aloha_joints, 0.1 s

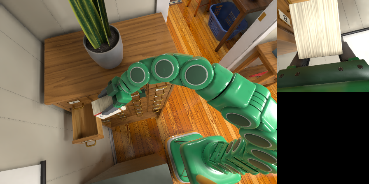R joints -40 4 2 17 43 24 -59, 407 544 1368, -13 79 -60, -99 -10 9, 64. Camera 221 417 1896, 36 -3 -93, -23 -97 -6
[-0.701, 0.075, 0.037, 0.304, 0.757, 0.419, -1.034, 0.68]

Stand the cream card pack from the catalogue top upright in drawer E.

[-0.754, 0.084, 0.012, 0.318, 0.779, 0.368, -1.037, 0.59]
